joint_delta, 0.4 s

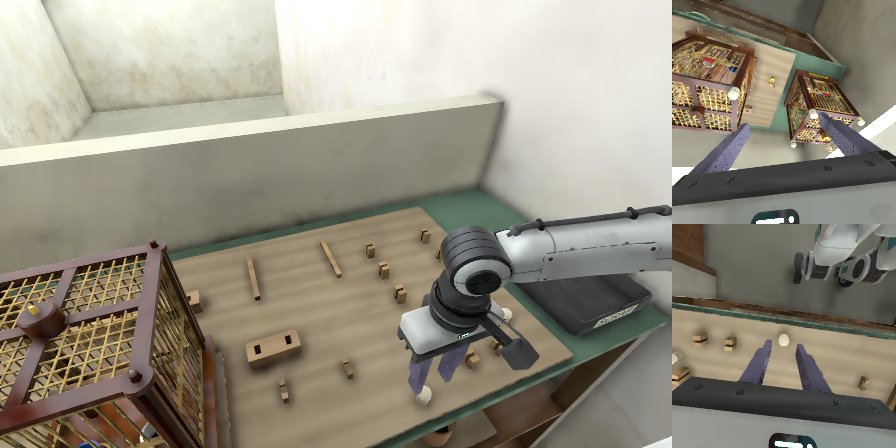R joints 83 73 -101 133 76 -78 67, 315 -281 89, 0 0 -100, 8 100 0, 44. L joints 142 82 -89 129 101 -114 66, 340 382 430, 47 18 -87, -35 94 0, 128. Torso joints 405. Base. Head -25 37. Camera 149 -37 588, 72 -34 -60, -42 -91 0

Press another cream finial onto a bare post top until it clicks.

R489487460477471538495500 L500501500501500501500500 B500500500
